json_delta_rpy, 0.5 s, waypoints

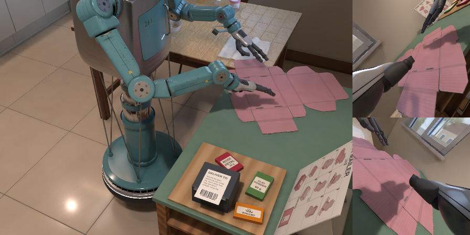R 542 -10 844, 11 9 -99, 78 61 14, 44, tips 54 90 67, 27 145 96, 4 153 102. L 429 293 842, 14 -3 -99, -97 21 -14, 42, tips 52 -89 68, 26 -139 102, 4 -154 102. Base. Camera 832 -1138 1780, -36 66 -66, 89 46 -2

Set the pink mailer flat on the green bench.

{"right": {"position": {"x": 29.0, "y": 38.1, "z": -25.5}, "rotation": {"roll": 0.9, "pitch": -1.8, "yaw": 6.6}, "thumb": {"thumb_x": 0.7, "thumb_y": 0.7, "thumb_z": 0.7}, "index": {"index_x": -0.1, "index_y": 1.2, "index_z": -2.6}, "middle": {"middle_x": 0.0, "middle_y": -0.6, "middle_z": 0.5}}, "left": {"position": {"x": 20.8, "y": -31.0, "z": -23.7}, "rotation": {"roll": -0.4, "pitch": -1.8, "yaw": -2.4}, "grip": 0.46, "thumb": {"thumb_x": -1.5, "thumb_y": -0.3, "thumb_z": -1.7}, "index": {"index_x": 1.0, "index_y": -6.7, "index_z": -8.1}, "middle": {"middle_x": 0.0, "middle_y": -0.2, "middle_z": -0.3}}, "base": {"forward": -0.1, "left": -0.1, "turn_left": 0.0}}
